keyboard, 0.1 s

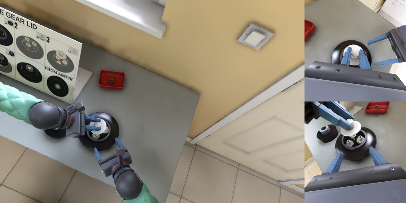R -28 853 181, -42 54 73, 87 0 50, 80. L -72 808 255, 74 66 11, 15 0 -99, 24. Camera 905, 17 89 42, 98 -18 0

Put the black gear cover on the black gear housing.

L> f1 s1 x24
